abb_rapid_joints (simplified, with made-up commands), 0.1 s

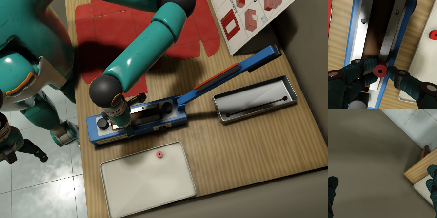R joints 120 41 -83 110 101 -106 -18, 391 -91 283, 20 -43 -88, -27 84 -48, 126, tips 0 -75 146, 12 74 147, -12 74 147. L joints 68 62 -58 123 -100 92 65, 375 182 99, 1 0 -100, 99 -16 1, 11, tips 0 14 145, 12 -15 147, -12 -13 146. Torso joints 475. Base. Camera 643 172 829, -30 17 -94, 58 81 -5
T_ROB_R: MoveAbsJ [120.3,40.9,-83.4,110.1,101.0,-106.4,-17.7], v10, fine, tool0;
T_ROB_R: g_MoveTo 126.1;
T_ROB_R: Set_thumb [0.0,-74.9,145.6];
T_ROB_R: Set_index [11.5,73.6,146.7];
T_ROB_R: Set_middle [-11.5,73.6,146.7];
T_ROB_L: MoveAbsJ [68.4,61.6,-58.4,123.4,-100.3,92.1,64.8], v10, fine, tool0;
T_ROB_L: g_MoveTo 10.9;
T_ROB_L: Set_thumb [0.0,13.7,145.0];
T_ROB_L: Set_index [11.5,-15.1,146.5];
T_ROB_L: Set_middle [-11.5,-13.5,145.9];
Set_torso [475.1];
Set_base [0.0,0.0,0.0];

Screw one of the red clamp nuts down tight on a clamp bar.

T_ROB_L: MoveAbsJ [69.3,62.0,-59.6,123.3,-99.7,91.0,37.5], v50, fine, tool0;
T_ROB_L: g_MoveTo 0.0;
T_ROB_L: Set_thumb [0.0,5.2,141.4];
T_ROB_L: Set_index [11.5,-7.4,143.7];
T_ROB_L: Set_middle [-11.5,-6.6,143.1];
Set_base [-0.1,0.0,0.0];
